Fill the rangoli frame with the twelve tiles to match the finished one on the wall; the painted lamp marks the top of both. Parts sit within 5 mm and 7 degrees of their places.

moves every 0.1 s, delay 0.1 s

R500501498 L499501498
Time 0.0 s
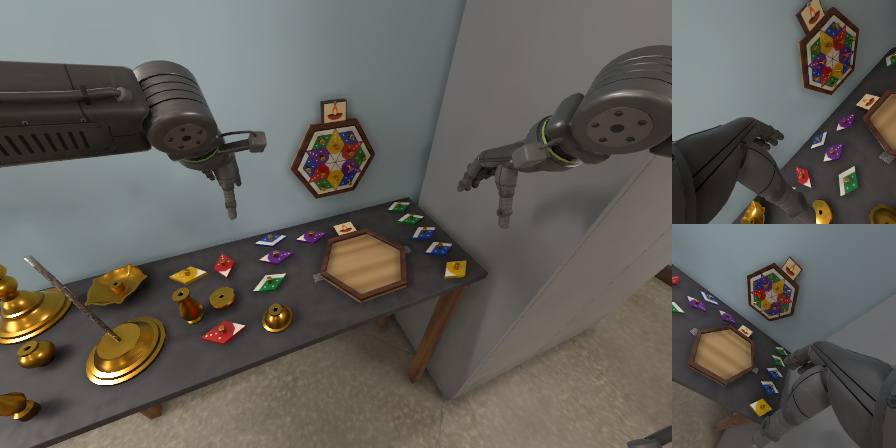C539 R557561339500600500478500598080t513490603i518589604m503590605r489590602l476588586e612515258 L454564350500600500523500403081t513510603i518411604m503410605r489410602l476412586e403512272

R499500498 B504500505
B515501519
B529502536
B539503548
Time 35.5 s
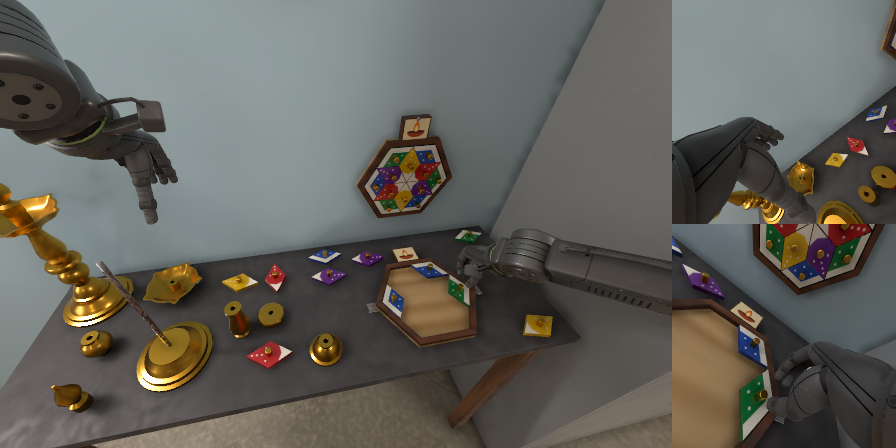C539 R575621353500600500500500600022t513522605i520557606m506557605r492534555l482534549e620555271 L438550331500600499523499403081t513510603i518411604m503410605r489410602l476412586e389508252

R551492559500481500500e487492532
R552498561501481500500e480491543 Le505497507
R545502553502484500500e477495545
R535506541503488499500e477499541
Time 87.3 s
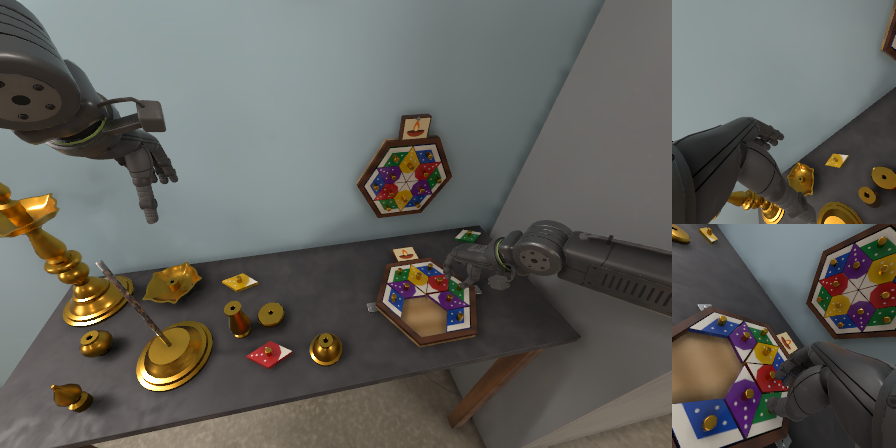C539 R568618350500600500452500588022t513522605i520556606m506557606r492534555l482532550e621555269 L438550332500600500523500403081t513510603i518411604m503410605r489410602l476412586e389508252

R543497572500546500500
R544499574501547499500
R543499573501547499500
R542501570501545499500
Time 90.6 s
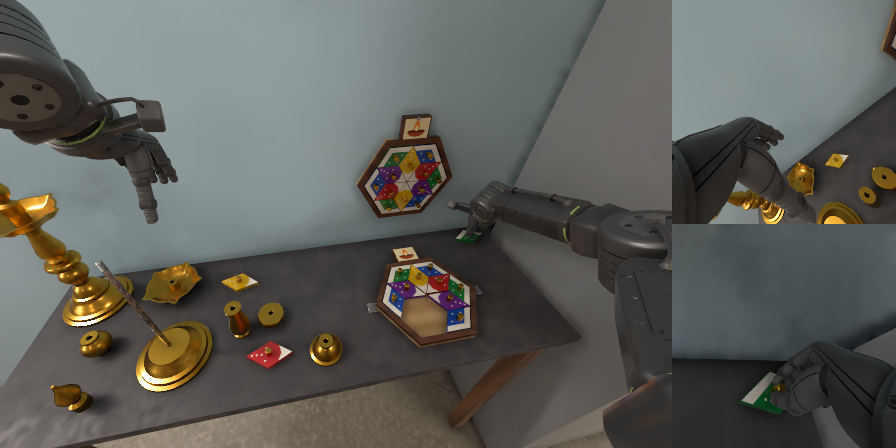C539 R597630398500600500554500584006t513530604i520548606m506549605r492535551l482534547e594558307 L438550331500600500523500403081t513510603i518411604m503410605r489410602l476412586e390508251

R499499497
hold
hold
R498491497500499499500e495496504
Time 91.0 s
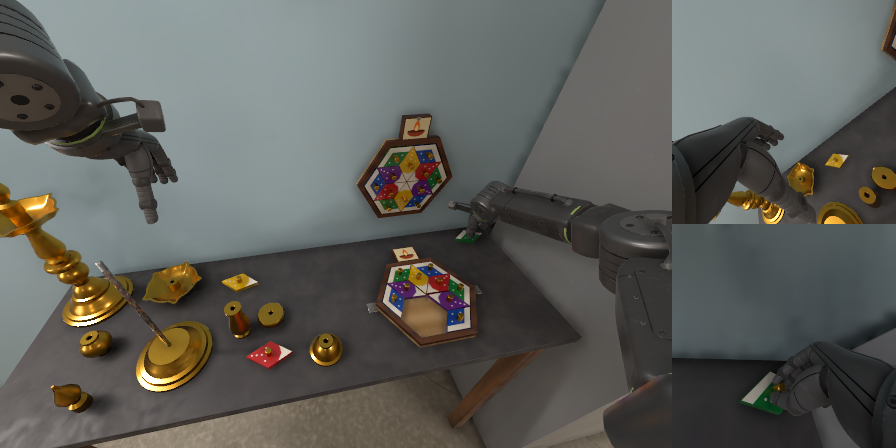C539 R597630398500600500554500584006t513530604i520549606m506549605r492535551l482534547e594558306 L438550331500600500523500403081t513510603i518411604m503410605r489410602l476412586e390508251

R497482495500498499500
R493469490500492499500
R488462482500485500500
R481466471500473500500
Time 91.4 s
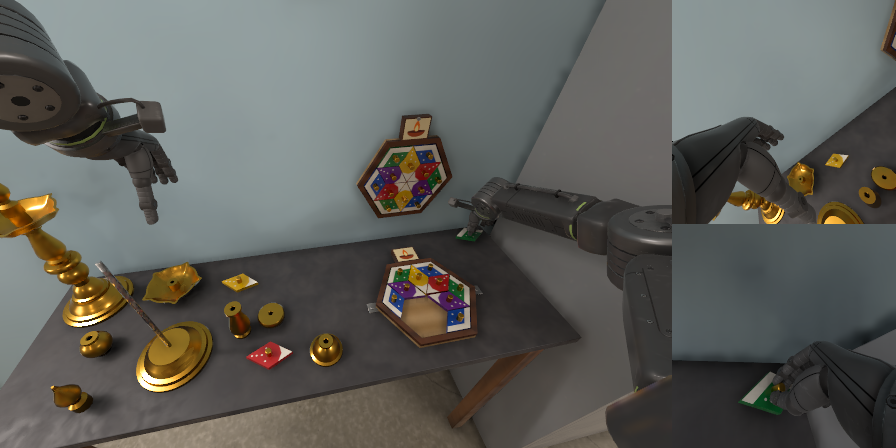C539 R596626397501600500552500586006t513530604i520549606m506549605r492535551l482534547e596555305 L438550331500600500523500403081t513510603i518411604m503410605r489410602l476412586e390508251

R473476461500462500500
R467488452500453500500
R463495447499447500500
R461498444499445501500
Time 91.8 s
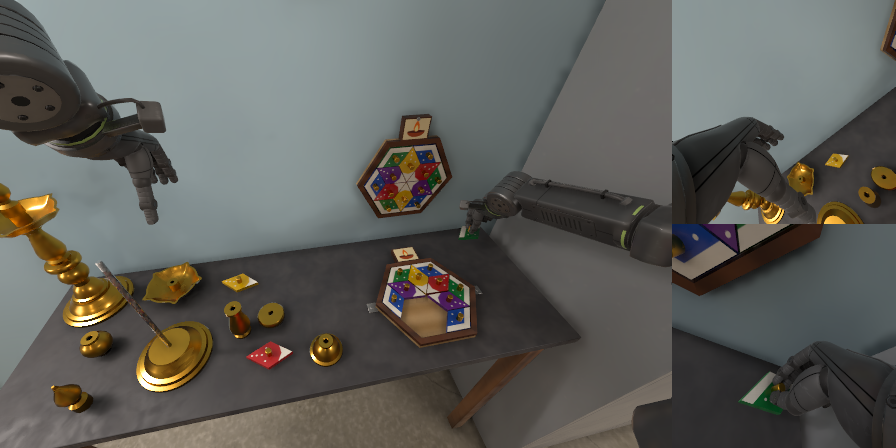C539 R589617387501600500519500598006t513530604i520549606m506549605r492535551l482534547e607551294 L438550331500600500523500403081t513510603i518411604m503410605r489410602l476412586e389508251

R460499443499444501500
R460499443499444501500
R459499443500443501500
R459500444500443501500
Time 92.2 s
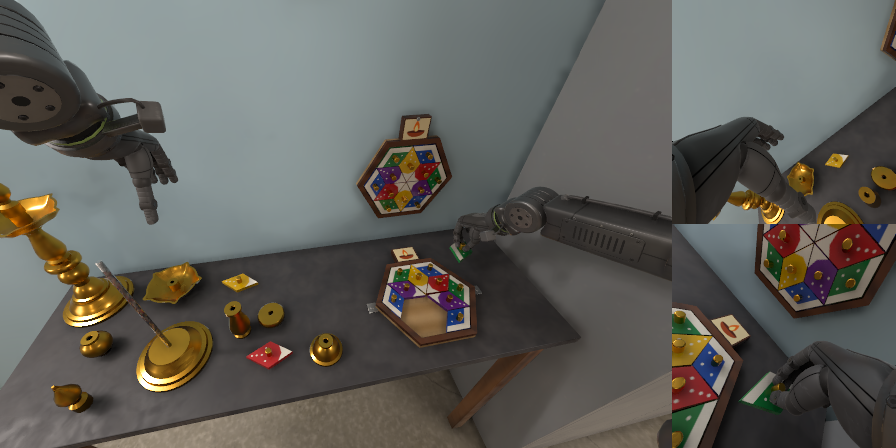C539 R577617370501600500459501591006t513530604i520549606m506549605r492535551l482534547e615553282 L438550331500600500523500403081t513510603i518411604m503410605r489410602l476412586e389508251

R459499444499443501500
R459500444499443501500e499500503
R459499443499443501500e497499509
R460500443499443501500e493499515
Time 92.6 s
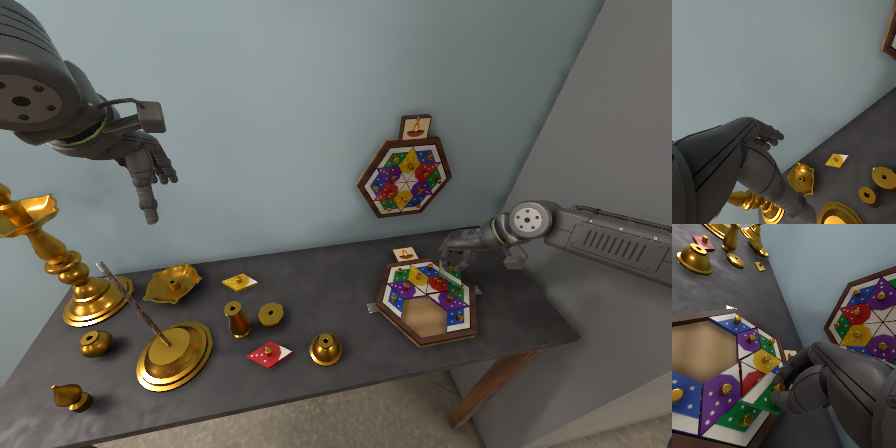C539 R564617353502600501413501550006t513530604i520549606m506549605r492535551l482534547e617554278 L438550331500600500523500403081t513510603i518411604m503410605r489410602l476412586e389508251

R461500445499444501500e491499519
R464503450498449501500e488499522
R469506457498456500500
R477513467499468500500
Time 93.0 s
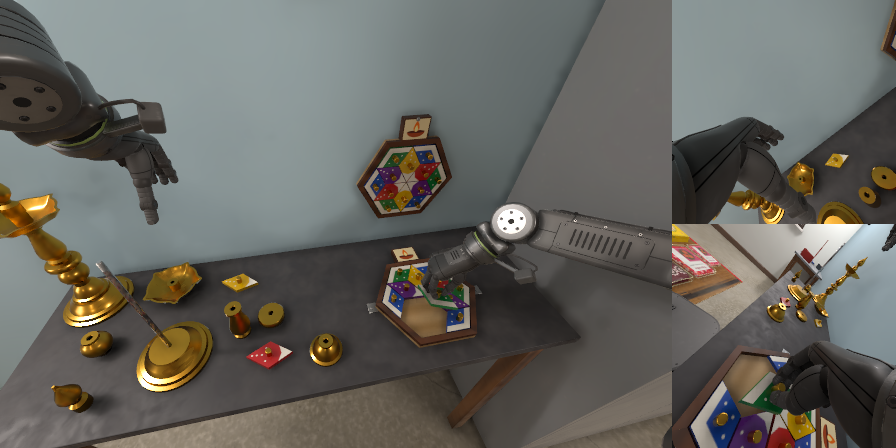C539 R552617336501600501400501491006t513530604i520549606m506549605r492535551l482534547e616553281 L438551331500600500523500403081t513510603i518411604m503410605r489410602l476412586e389508251

R485518477499478500500
R492519487
R496516493
hold
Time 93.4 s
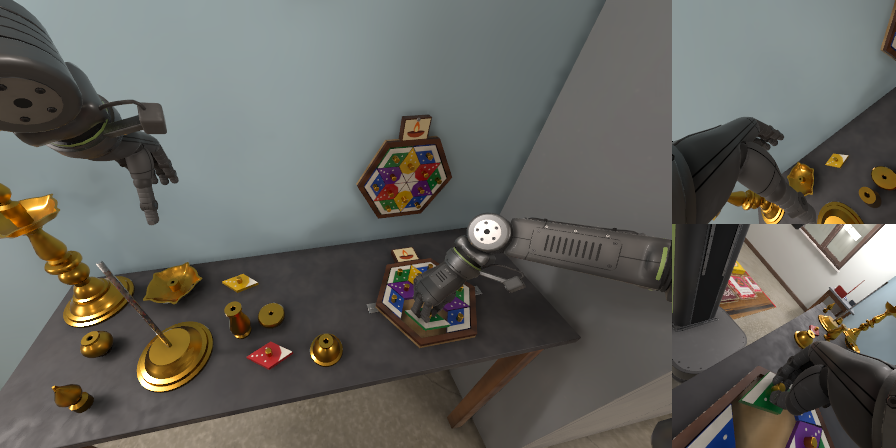C539 R546622327501600500408501462006t513530604i520549606m506549605r492535551l482534547e613554286 L438551331500600500523500403081t513510603i518411604m503410605r489410602l476412586e390508251

R499504498500499500500
hold
hold
hold
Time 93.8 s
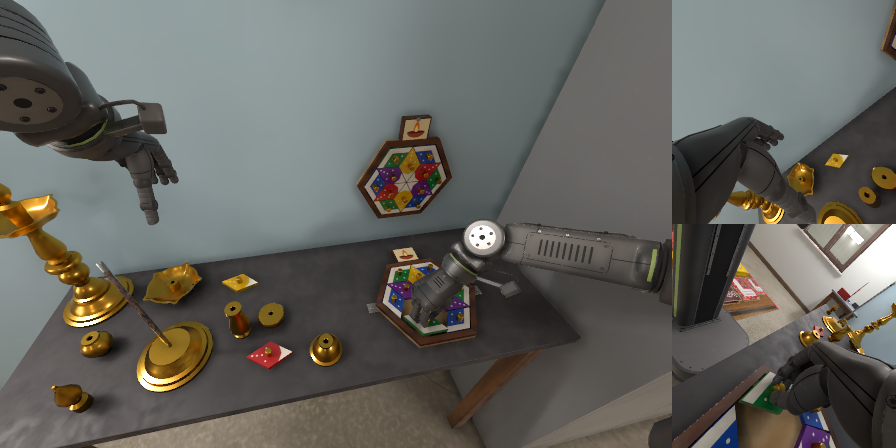C539 R546625327501600500408501460006t513530604i520549606m506549605r492535551l482534547e612555287 L438551331500600500523500403081t513510603i518411604m503410605r489410602l476412586e389508251

hold
hold
R499500499
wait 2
R499501500
R499503500
R498505500500500501500
R498506499
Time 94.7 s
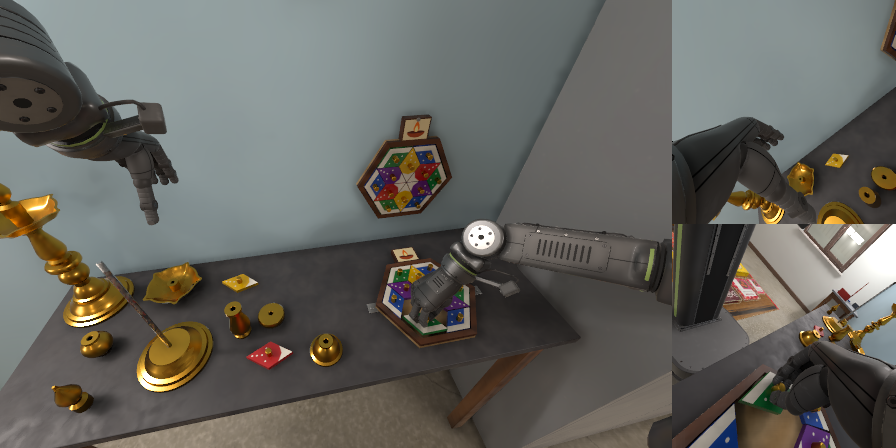C539 R545625327501600500408500460006t513530604i520549606m506549605r492535551l482534547e612555288 L438551331500600500523500403081t513510603i518411604m503410605r489410602l476412586e389508251

R499506498
R499506497
R499506497t500502499i500498499m500499499
Rt500501500i500499500m500499500
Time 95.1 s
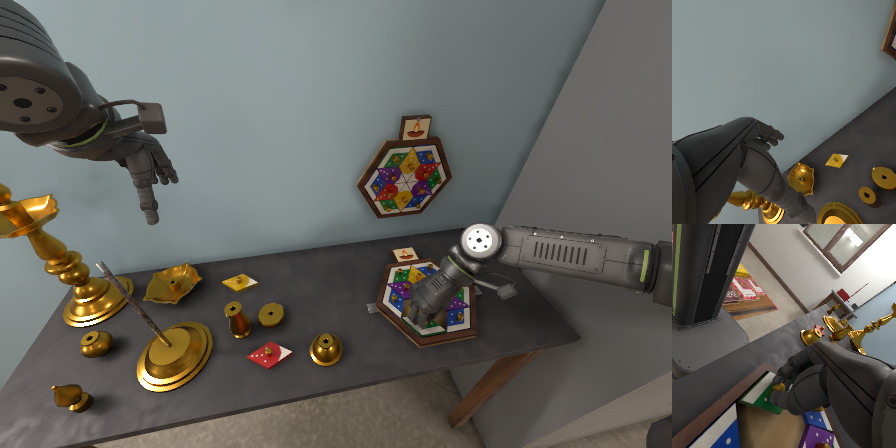C539 R545627327500600500408500460006t513530604i520549606m506549605r492535551l482534547e612556288 L438551331500600500523500403081t513510603i518411604m503410605r489410602l476412586e389508251

Rt500499500i500501500m500501500
Rt500499500i500502500m500502500
Rt500498500i500503500m500503500
Rt500497500i500503500m500503500
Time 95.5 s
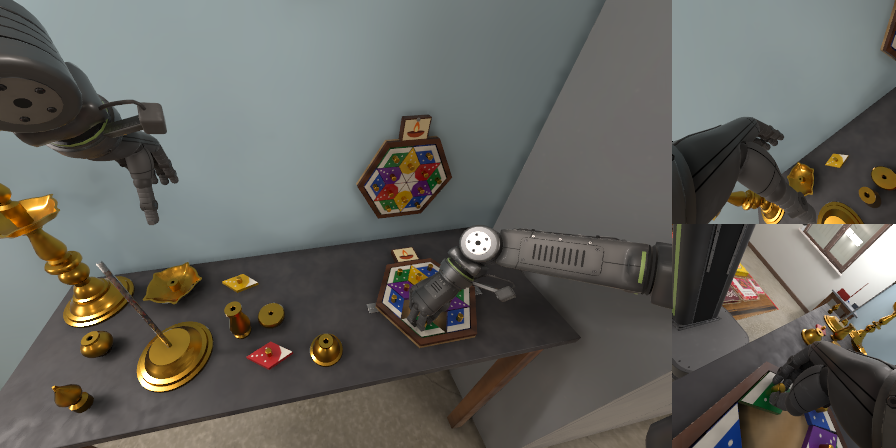C539 R545628327500600500408500460009t513528605i520549606m506550605r492535551l482534547e612556288 L438551331500600500523500403081t513510603i518411604m503410605r489410602l476412586e389508251

Rt500494500i500507500m500506500r500500501l500500501
Rt500495500r500499502l500499502
Ri500504500r500499503
Rl501499502
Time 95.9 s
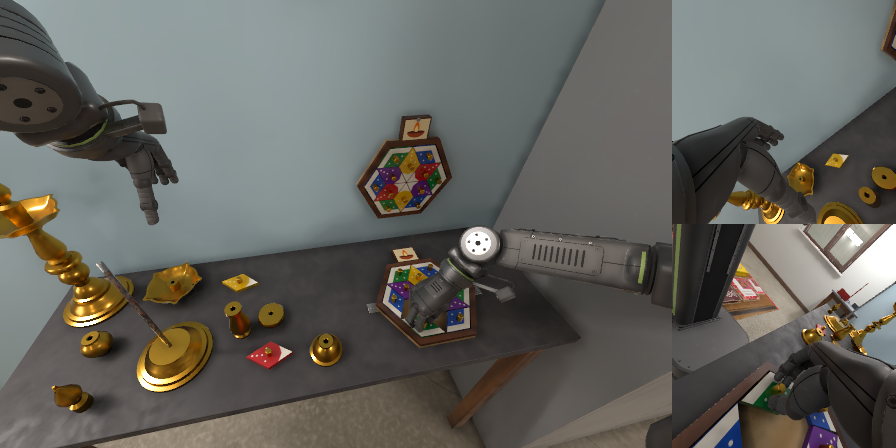C539 R545628327500600500408500460019t512523605i520556606m506555605r492534552l482533547e612556288 L438551331500600500523500403081t513510603i518411604m503410605r489410602l476412586e389508251

Rr500500502
hold
Rr500500501
hold
Rl500500501
hold
R499499498
R498492498
R495482498501501499500
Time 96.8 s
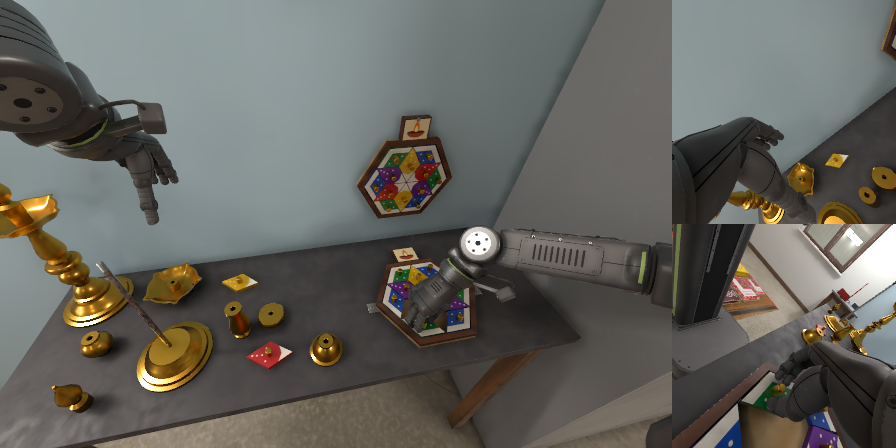C539 R545628327500600500408500460022t512522605i520557606m506557605r492534555l482532550e612556288 L438551331500600500523500403081t513510603i518411604m503410605r489410602l476412586e389508251

R483465496501504499500
R468452493501508500500e497487504 Le504499505
R447453489500513500500e489484515
R430463486500518500500
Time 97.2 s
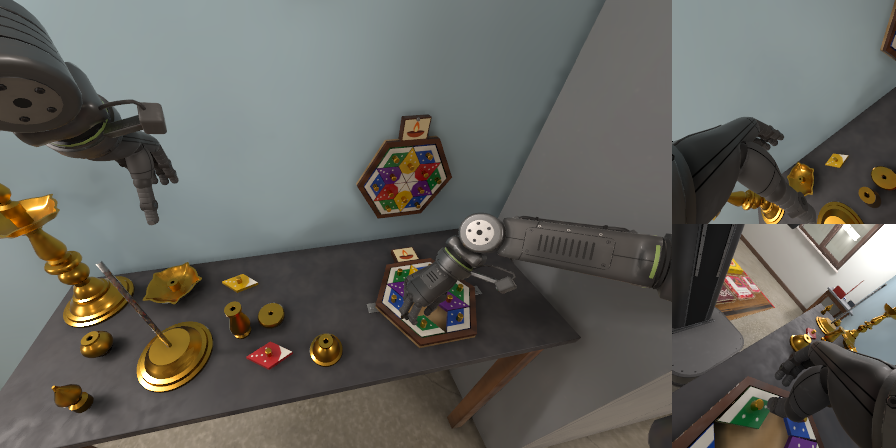C539 R539617326500600501406501465022t512522605i520557606m506557605r492534555l482532550e612554288 L438551331500600500523500403081t513510603i518411604m503410605r489410602l476412586e389508251

R416478483499521500500 L498500499500501500500
R409489482500523501500
R405496481500524501500e443483553
R404499480500524502500e432482553
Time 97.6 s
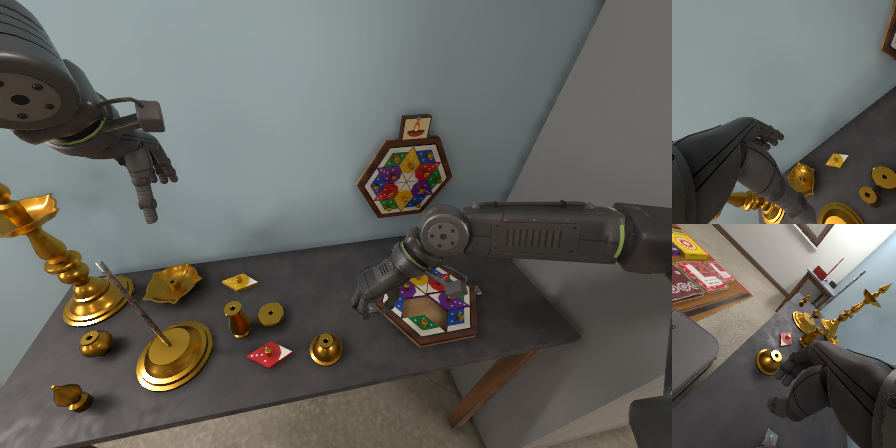C539 R514610322502600500401502487022t512522605i520557606m506557605r492534555l482532550e604548298 L438550332500600500522500402081t513510603i518411604m503410605r489410602l476412586e390508251

R404502480500524502500e420487551
R406506479500523502500
R414515481501522502500
R425524483501519502500
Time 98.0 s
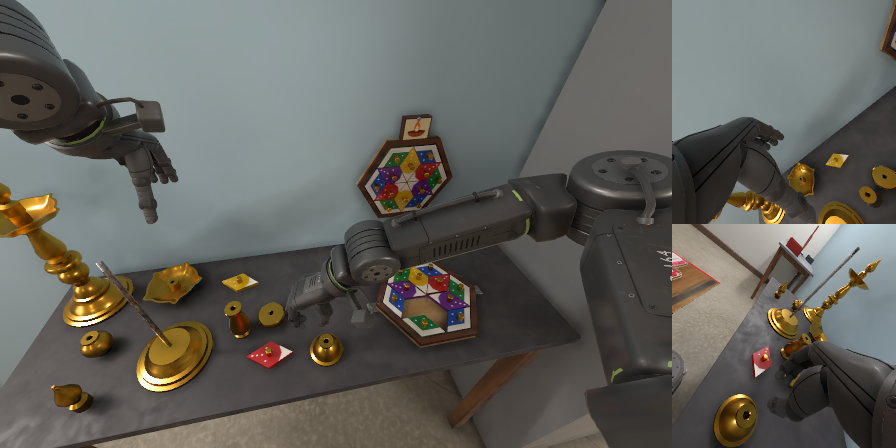C539 R484611317502600500401502514022t512522605i520557606m506557605r492534555l482532550e580543315 L438550331500600500522500402081t513510603i518411604m503410605r489410602l476412586e390508251

R446526488501514503500
R465523492501509502500
R482515495
R492509497
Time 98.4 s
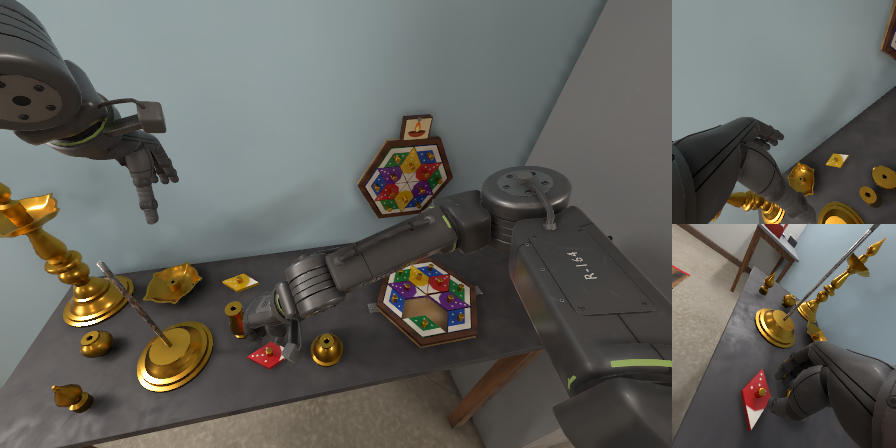C539 R467618313501600500404501528022t512522605i520557606m506557605r492534555l482532550e560552322 L438550331500600500522500402081t513510603i518411604m503410605r489410602l476412586e390508251

hold
hold
hold
hold
hold
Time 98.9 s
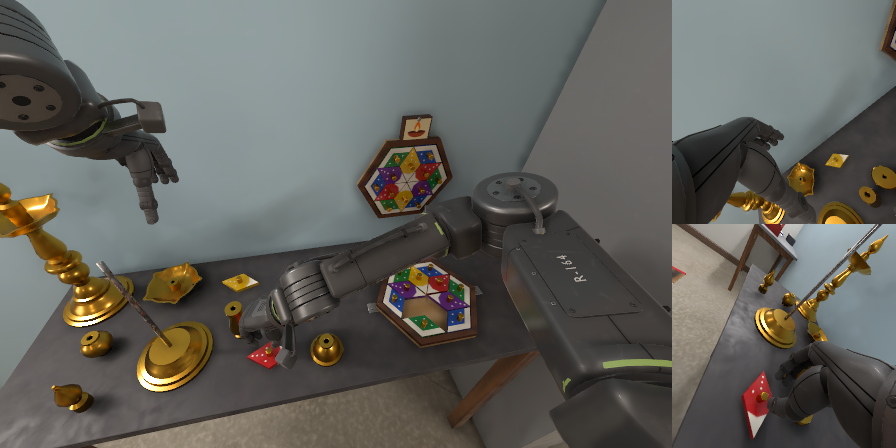C539 R466620313500600501404500529022t512522605i520557606m506557605r492534555l482532550e558554322 L438550331500600500522500402081t513510603i518411604m503410605r489410602l476412586e390508251

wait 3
R500507498499500500500t500502500i500498500m500498500
R500514498t500505499i500496499m499498499r500500499l500501499
R501522498t500502500m500498500r499500500l500501500
R500526499t500502500m500499500
R500524498t500503499i500498500m500499500r500501499l500500499
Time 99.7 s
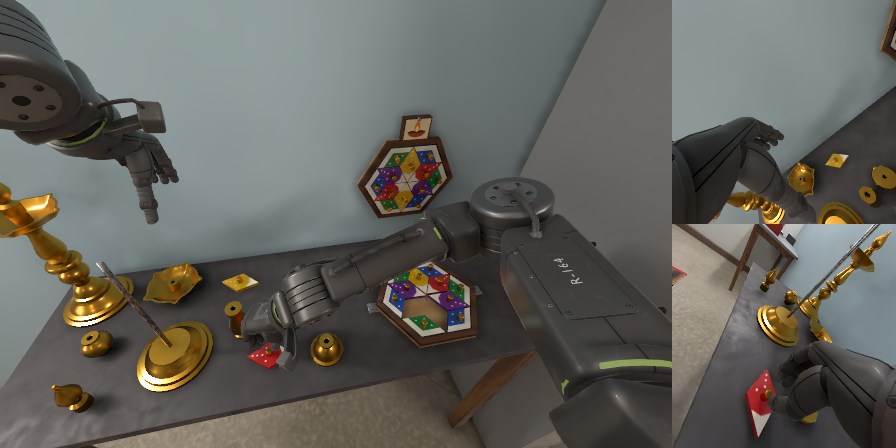C539 R466623313500600500404500529016t513525604i520554605m505555605r492534555l482533550e558557322 L438550331500600500522500402081t513510603i518411604m503410605r489410602l476412586e390508251

R499519499t500504500i500497500m500496500r500500501l500499500e499512499
R500512498t500504500i500497500m500496500e499507499
Ri500496500m500496500r500500501l500500501e501501500
Rt500503500i500496500m500495500
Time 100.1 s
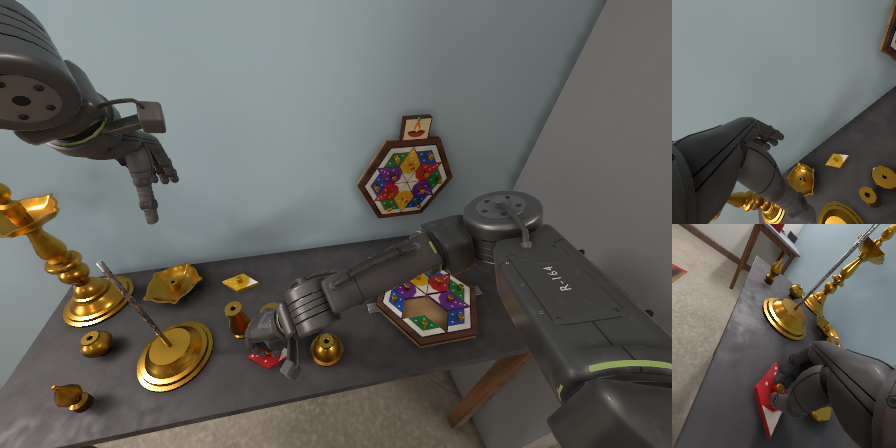C539 R466630313500600499404500529010t513528604i520551605m505552605r491534555l482532550e557561322 L438550331500600500522500402081t513510603i518411604m503410605r489410602l476412586e390508251

Rt500504500i500496500
Rt500501500i499500500m500500499
Rt500504499i499500500m500499499r500500499l501500498
Rr500500497
Rt500505498i500497499m500497499
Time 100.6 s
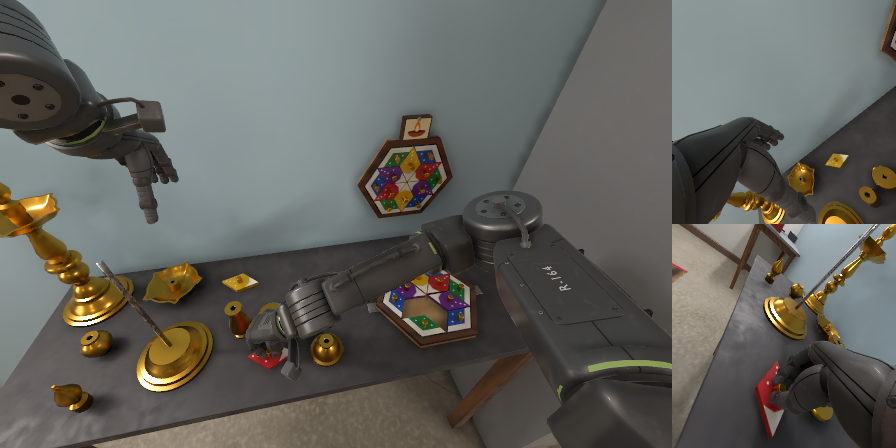C539 R466630313500600500404500529007t513529605i520549605m505550605r492534555l482533550e557561322 L438550331500600500522500402081t513510603i518411604m503410605r489410602l476412586e390508251

R499496499l500500498
R500488499r500501498
R507474501501498501500
R519459505501496501500
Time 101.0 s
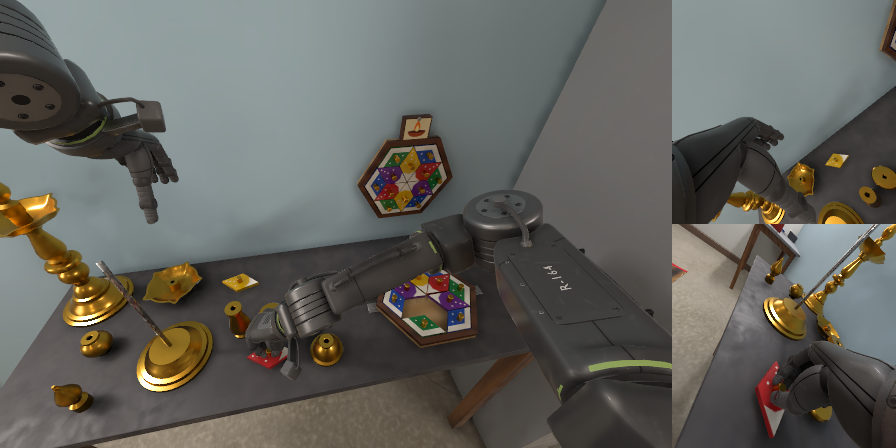C539 R466629313500600500404500529006t513530604i520548605m506550605r492534552l482533547e557560322 L438550331500600500522500402081t513510603i518411604m503410605r489410602l476412586e390508251

R536455510500492500500
R554462516500488500500e558454483
R569475521500485500500e569462474
R578486525500483500500e573477467
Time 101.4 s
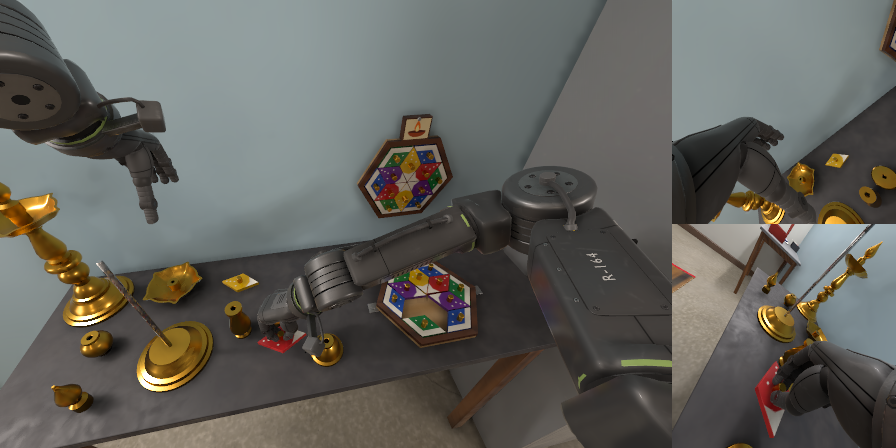C539 R476617316500600500403500522006t513530604i520548605m506550605r492535552l482533547e569549320 L438550331500600500522500402081t513510603i518411604m503410605r489410602l476412586e390508251

R583494527500482500500t501504499m499497499r500500499l500501499
R585498528500481500500
R586500528500481500500
R587501527499480500500
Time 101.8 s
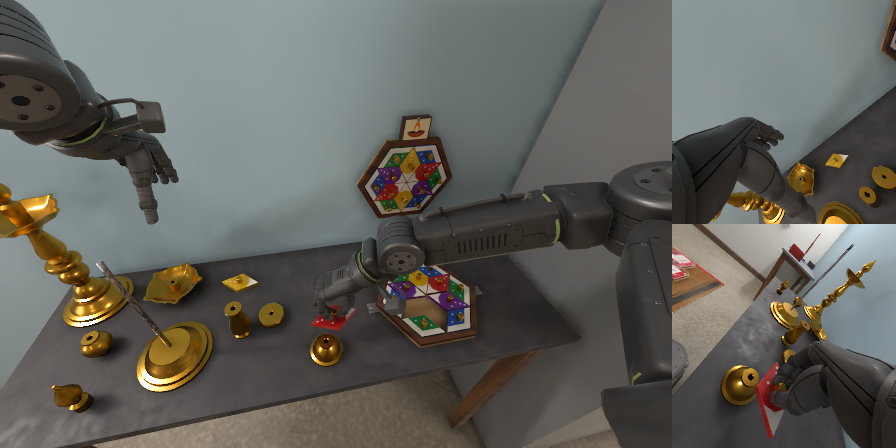C539 R502613325500600501400500503006t513530604i520548605m505549605r492535551l482534546e592544308 L438551331500600500522500402081t513510603i518411604m503410605r489410602l476412586e390508251

R585503526499481500500
R580507524499481500500e524512473
R568514520500484499500
R552524515500487499500
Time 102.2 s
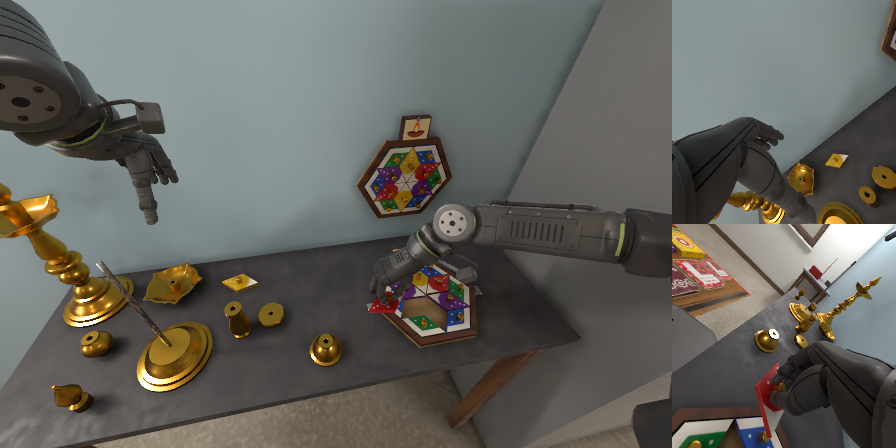C539 R529614334499600500402499482006t513530604i520548605m505549605r492535551l482534546e607551295 L438551331500600500522500402081t513510603i518411604m503410605r489410602l476412586e389508251

R534529510500492499500
R519528505
R508519501
R502510499
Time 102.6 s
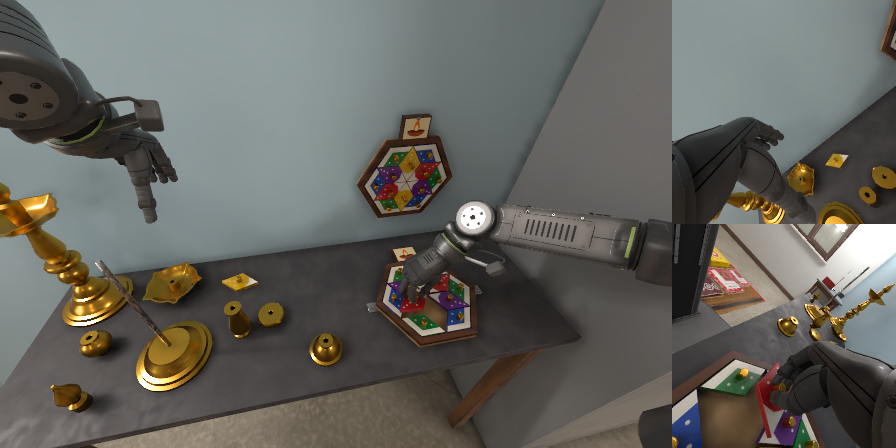C539 R543622338499600500404499471006t513530604i520548605m505549605r492535551l482534546e608553293 L438550331500600500522500402081t513510603i518411604m503410605r489410602l476412586e389508251

hold
hold
Rt499504499
hold
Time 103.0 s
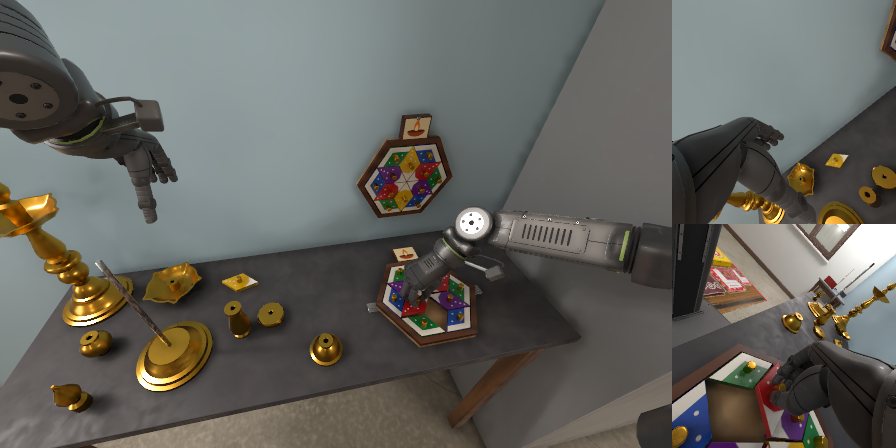C539 R543625338499600500404499471006t513530604i520548605m505549605r492535551l482534546e608554293 L438550331500600500522500402081t513510603i518411604m503410605r489410602l476412586e390508251

hold
hold
R499499499
R499498499
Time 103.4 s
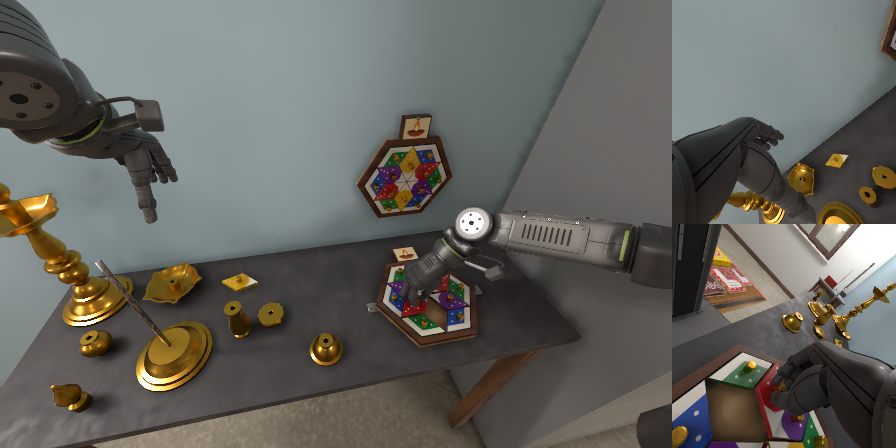C539 R543625338499600500404499471006t512530604i520548605m505549605r492535551l482534546e608554293 L438550331500600500522500402081t513510603i518411604m503410605r489410602l476412586e390508251

hold
hold
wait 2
R500501498
R500503499500502499500
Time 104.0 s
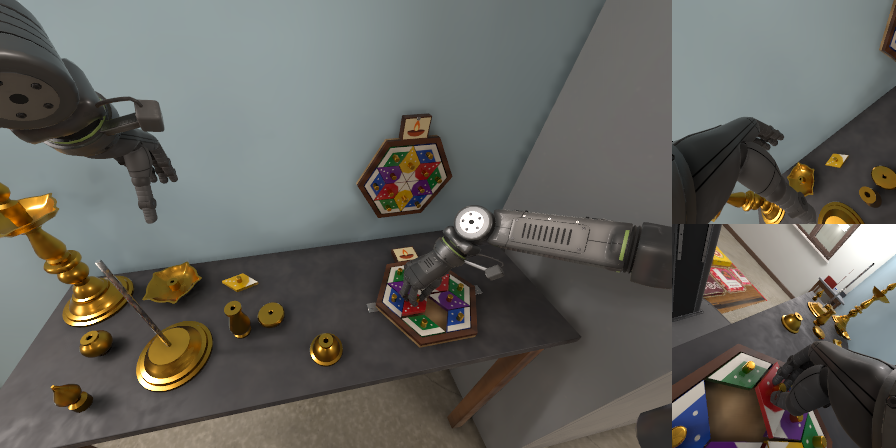C539 R543624338499600500404499471006t512530604i520548605m505549605r492535551l482534546e608554293 L438550331500600500522500402081t513510603i518411604m503410605r489410602l476412586e390508251

R500505499
R500505498
R499506498501499500500
R498506497501497500500
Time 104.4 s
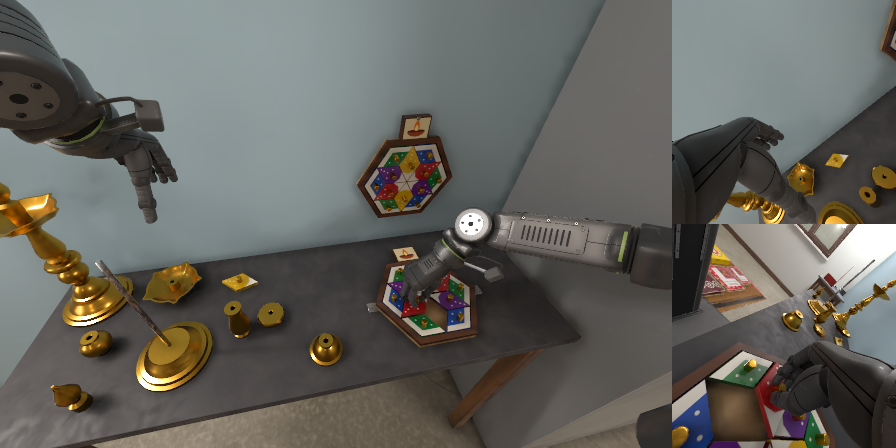C539 R543626338500600500404500473006t512530604i520548605m505549605r492535551l482534546e608554293 L438550331500600500522500402081t513510603i518411604m503410605r489410602l476412586e390508251

R498506497
R498504497500498500500
R499502498t500502500i500499500m500499500
Rt500501500i500501500m500499500
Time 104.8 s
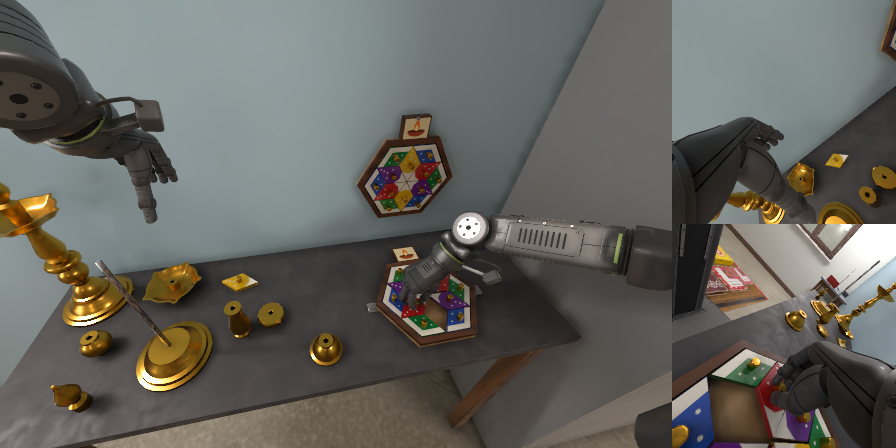C539 R543628338500600500405500470006t512530604i520548605m505549605r492535551l482534546e608555294 L438550331500600500522500402081t513510603i518411604m503410605r489410602l476412586e390508251

Rt500499500m500501500
R499500498t500499500i500502500m500502500
Rt500498500i500503500m500503500
Rt500497500i500503500m500503500
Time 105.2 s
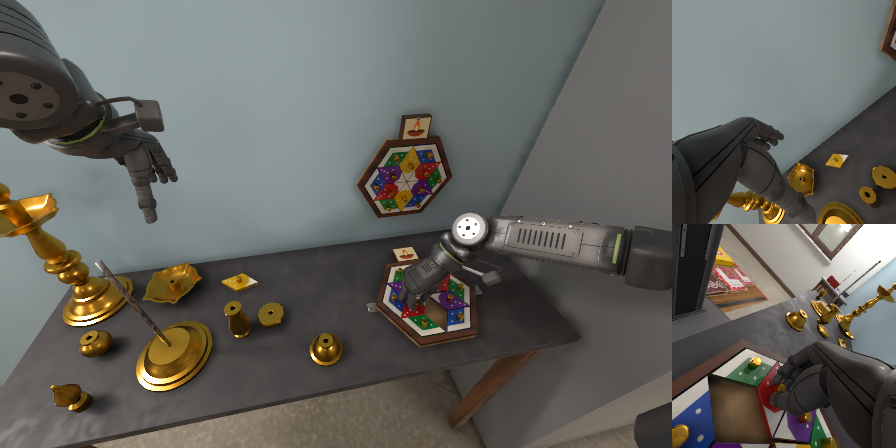C539 R543628338500600500405500470009t512528605i520549605m505550605r492535551l482534546e607555294 L438550331500600500522500402081t513510603i518411604m503410605r489410602l476412586e390508251

Rt500494500i500506500m500505500r500500502l500500501
Rr500499502
Ri500504500m500503500r500499503
Rt501499500l500500501
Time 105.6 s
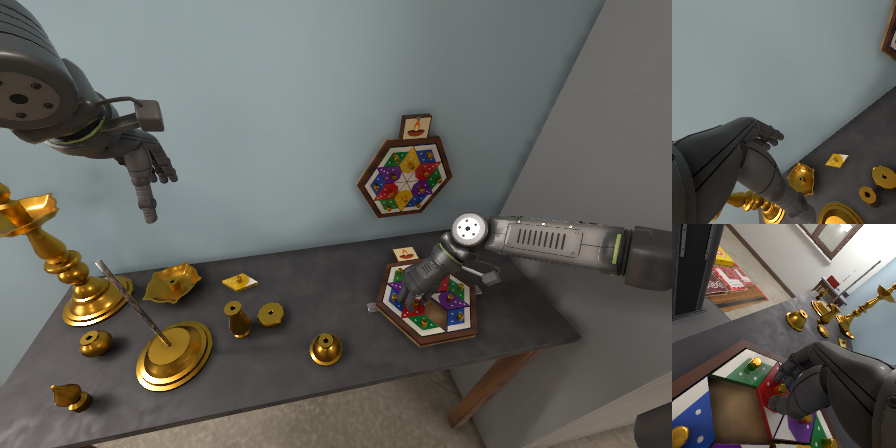C539 R543628338500600500405500470019t512523605i520554605m505555605r492534552l482534547e607555294 L438550331500600500522500402081t513510603i518411604m503410605r489410602l476412586e390508251

Rr500500502l500500501
Rr500500502l501499503
Rl500500501
Rl501499502
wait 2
R498491499
R494481500500502500500
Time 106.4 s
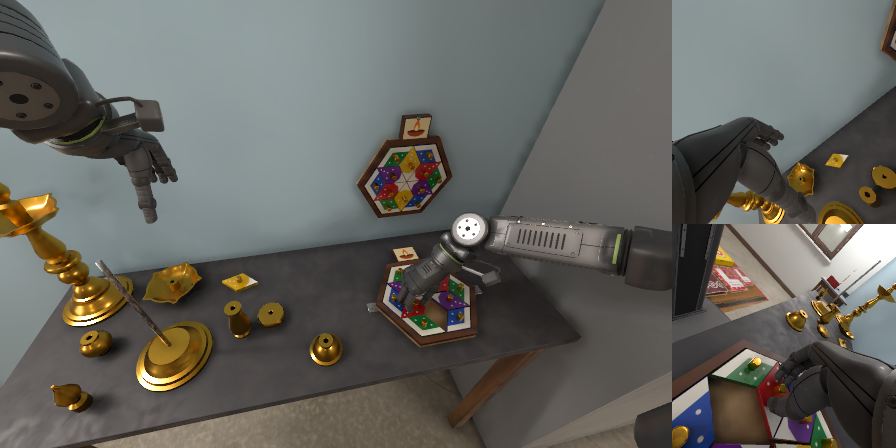C539 R543628338500600500405500470021t513522605i520556605m505556605r492534556l482533550e607555294 L438550331500600500522500402081t513510603i518411604m503410605r489410602l476412586e390508251

R482468502500508500500
R467463504500515500500e492486508
R446469508500524500500e483485519 L500500498
R429481511500531500500e470483531
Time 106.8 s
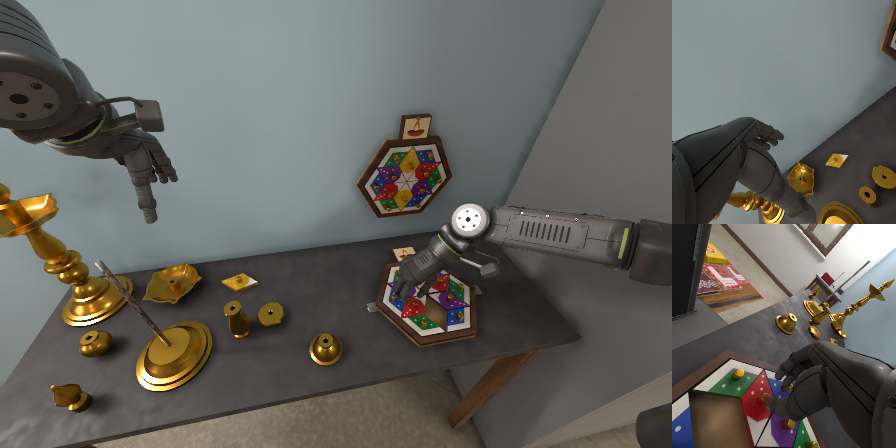C539 R539620339500600500403500476021t513522605i520556605m505556605r492534556l483533550e607553294 L438550331500600500522500402081t513510603i518411604m503410605r489410602l476412586e389508251

R415492513500537500500e457479540
R409497515501541500500e441471546
R407498514501543501500e431475546 L498500498501499499500
R407498513501543501500e424486543
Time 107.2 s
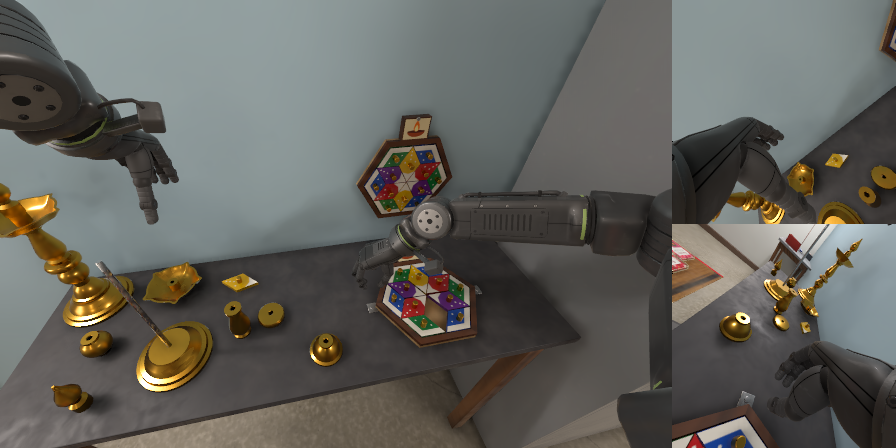C539 R515616344502600499401502514021t513522605i520556605m505556605r492534556l483533550e596545305 L438550331500600500522500402081t513510603i518411604m503410605r489410602l476412586e390508251

R406499512501543502500e420501538
R404499514502544502500e412511533 L500500498500500500500
R403500516502546502500e401517526
R403500517503547502500e394519516
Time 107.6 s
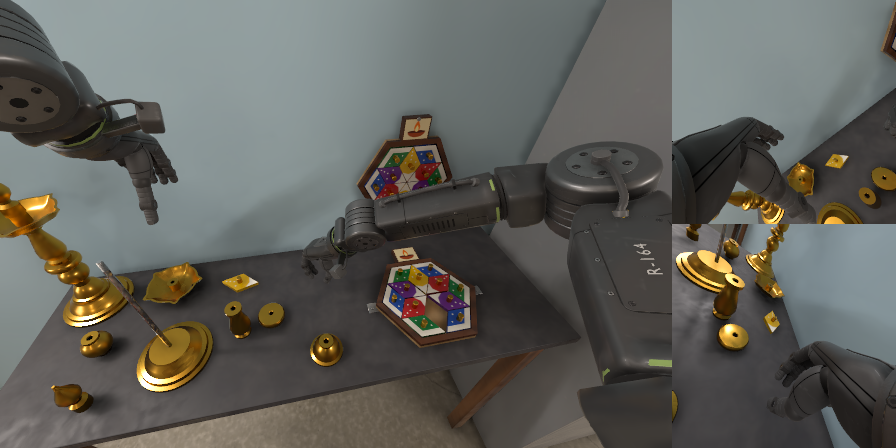C539 R486616349502600498418503558021t513522605i520556605m505556605r492534556l483533550e571542318 L438550331500600500523500403081t513510603i518411604m503410605r489410602l476412586e390508251

R405501516502547501500e389519503
R409502514502546501500
R422505511502540501500e400531482
R439508508502532501500e420538476
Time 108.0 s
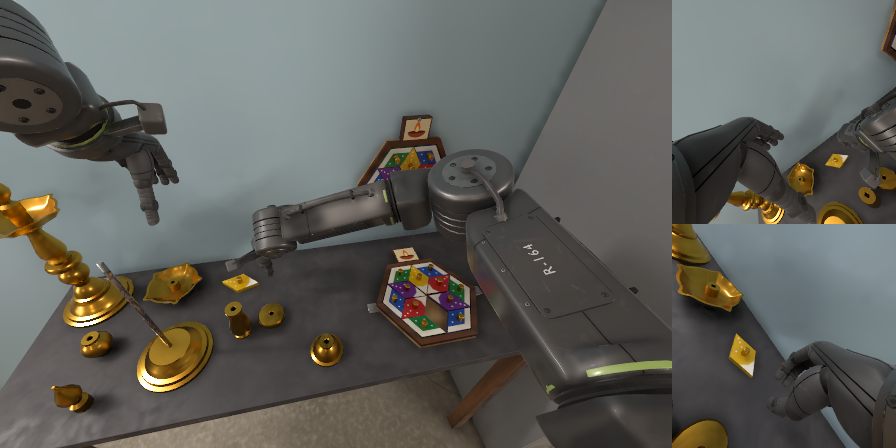C539 R456616355501600498457502590021t513522605i520556605m505556605r492534556l483533550e537547322 L438551331500600500523500403081t513510603i518411604m503410605r489410602l476412586e390508251

R461510504502521501500e447536480 Le502502507
R480510501501512500500e470528486
R492508499e487519492
hold
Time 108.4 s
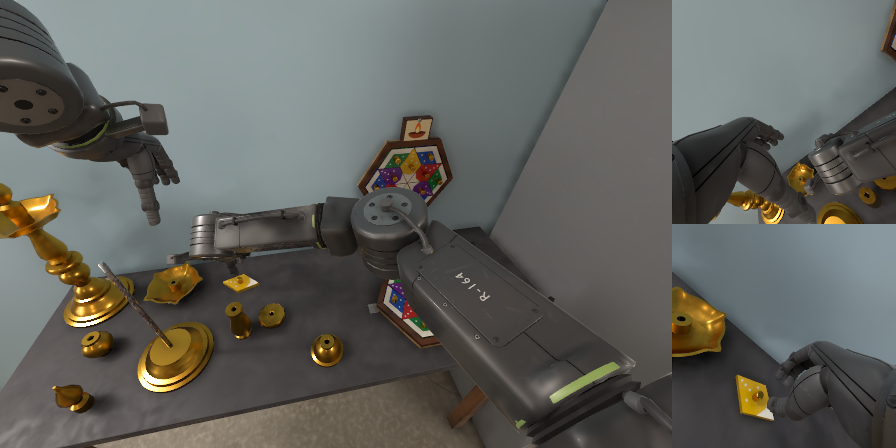C539 R440619358500600500485500599021t513522605i520556605m505556605r492534556l483533550e516557315 L439551331500600500522500403081t513510603i518411604m503410605r489410602l476412586e390508251

hold
hold
hold
hold
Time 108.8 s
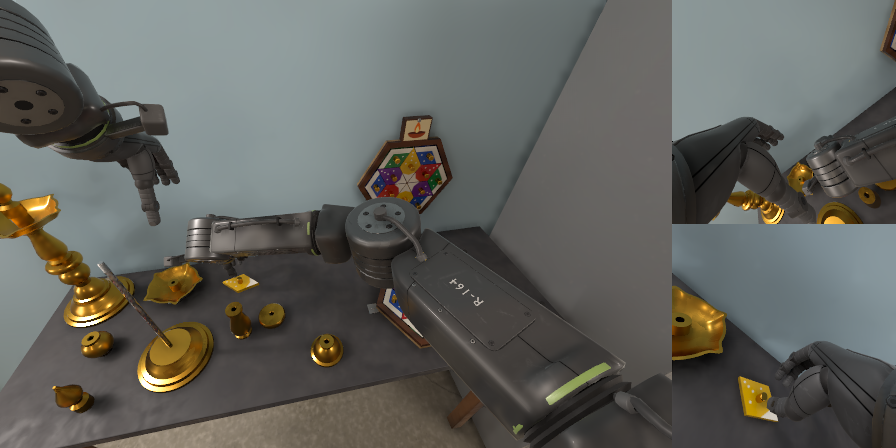C539 R440620358500600500486500599021t513522605i520556605m505556605r492534556l483533550e515559315 L439551331500600500522500403081t513510603i518411604m503410605r489410602l476412586e390508251

hold
hold
R501501498
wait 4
R500506498t500504500i500496500m501497500
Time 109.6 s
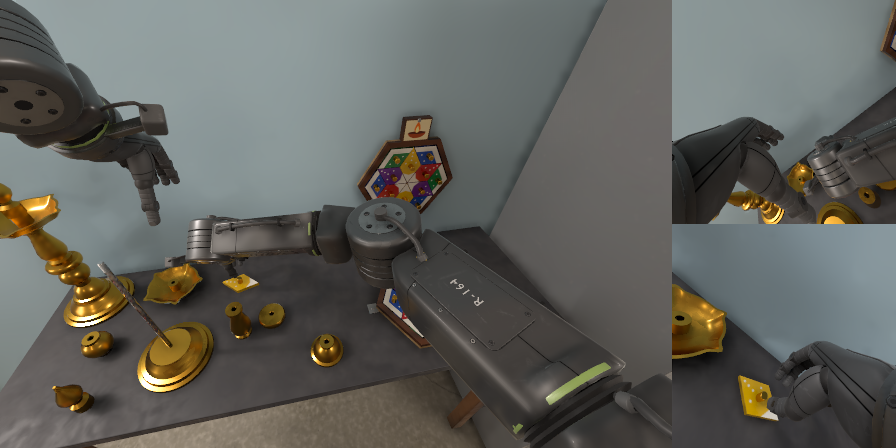C539 R440620358500600500486500599021t513522605i520556605m505556605r492534556l483533550e515560315 L439551331500600500522500403081t513510603i518411604m503410605r489410602l476412586e390508251

R500512498t500505499i500499500m500498499r500500499l500500499e498518498
R499521497t500502500i500499500m500498500r499500500l500501500e500527495
R500525498t500502500i500499500m500499500r499500500e499531494
R500524498t500503499m500498500r500500499l500500499e497526494
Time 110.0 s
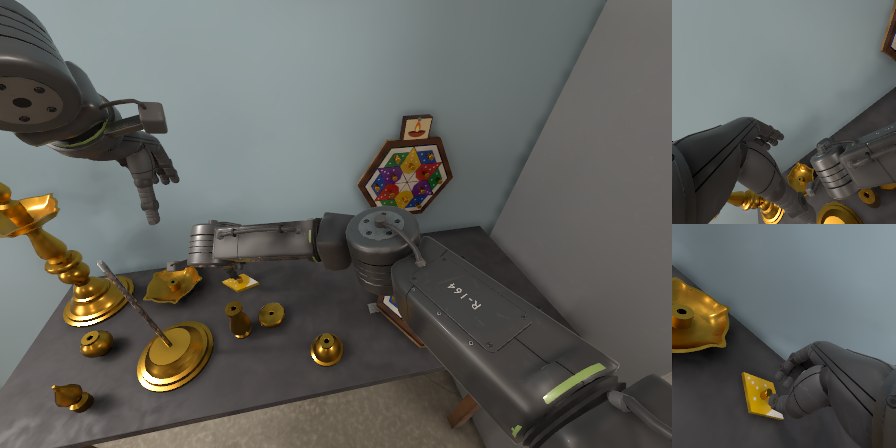C539 R440624358500600500486500599016t513526604i520554605m505554605r491534555l482533550e515563314 L439550331500600500522500403081t513510603i518411604m503410605r489410602l476412586e390508251

R500519498t500504500i500496500m500496500r501500500l500499500e498522494
R500512498t500504500i500496500m500495500
Ri500496500m500496500l500500501
Rt500504500i500495500m500495500
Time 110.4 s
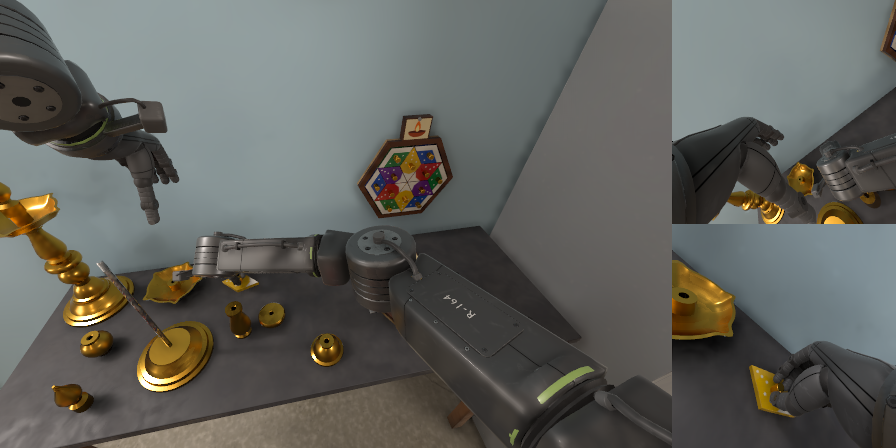C539 R440630358500600500486500599008t513529604i520551605m505550605r492534555l482532550e515570313 L439550331500600500522500403081t513510603i518411604m503410605r489410602l476412586e390508251

Rt499500500i499500500m500499500
Rt500504499i499499499m500499499r499500499l500500499
Ri499499499r500500498l501500498
Rt500506498i500497499m500497499r500500497
Rl501500498
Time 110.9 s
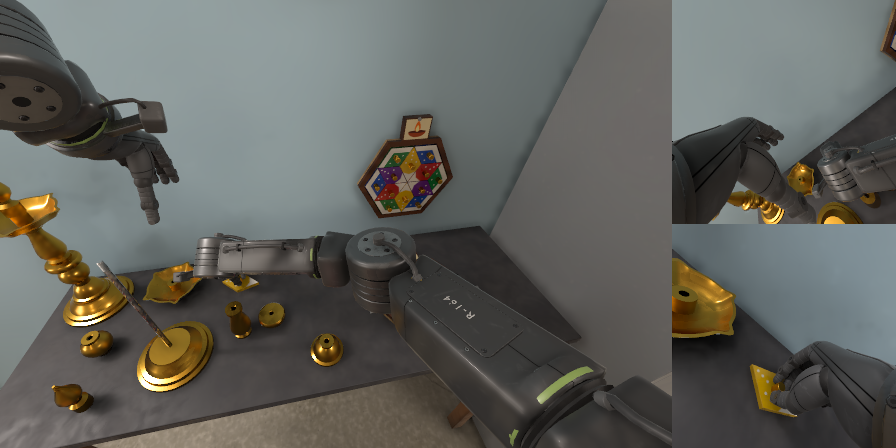C539 R440630357500600500486500599006t513530604i520550605m505549605r492534554l482533549e515570313 L439550331500600500522500403081t513510603i518411604m503410605r489410602l476412586e390508251

R500496499
R501488499r500501498l500500498
R507477497501497501500
R518465495501492501500
